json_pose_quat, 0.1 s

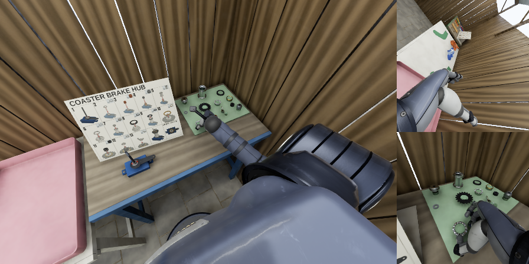R 516 -354 889, 45 22 -87, 46 -89 1, 31, tips 16 15 108, 16 79 109, 6 43 74, -10 40 66, -22 39 59. L 477 444 1338, 100 1 7, -2 -92 40, 96, tips 15 12 123, 21 -106 124, 4 -106 125, -13 -107 122, -28 -104 102. Base. Head -36 55. Camera 109 -43 1518, 47 -34 -82, -59 -80 0
{"right": {"position": [0.516, -0.354, 0.889], "rotation": [0.055, -0.938, -0.230, -0.253], "gripper": 0.031, "thumb": [0.016, 0.015, 0.108], "index": [0.016, 0.079, 0.109], "middle": [0.006, 0.043, 0.074], "ring": [-0.010, 0.040, 0.066], "little": [-0.022, 0.039, 0.059]}, "left": {"position": [0.477, 0.444, 1.338], "rotation": [0.147, 0.668, 0.142, 0.716], "gripper": 0.096, "thumb": [0.015, 0.012, 0.123], "index": [0.021, -0.106, 0.124], "middle": [0.004, -0.106, 0.125], "ring": [-0.013, -0.107, 0.122], "little": [-0.028, -0.104, 0.102]}, "base": [0.000, 0.000, 0.000], "head": [-0.636, 0.953]}

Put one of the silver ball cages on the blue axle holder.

{"right": {"position": [0.522, -0.351, 0.876], "rotation": [0.055, -0.938, -0.230, -0.254], "index": [0.015, 0.079, 0.109], "little": [-0.021, 0.039, 0.060]}, "left": {"position": [0.476, 0.444, 1.339], "rotation": [0.147, 0.667, 0.142, 0.716]}, "head": [-0.634, 0.954]}
